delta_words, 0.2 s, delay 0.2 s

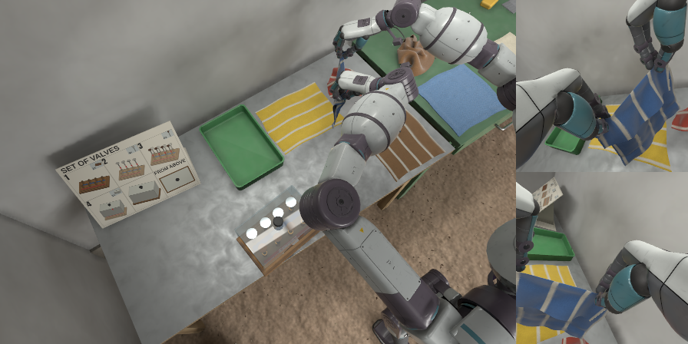R 252 976 923, -23 97 4, -95 -23 20, 0, tips 20 46 154, 26 66 155, 6 62 155. L 238 1000 756, -16 96 22, 87 24 -43, 0, tips 20 -49 154, 31 -64 156, 6 -62 154. Base. Camera 1268, -6 91 42, 100 6 0

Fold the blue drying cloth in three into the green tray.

R right 0t505532487i503479490m501489494 L left 4 up 23 near 2 tipnear 5 cw 5 tipleft 3t505469487i497523490m500509495 B500500500
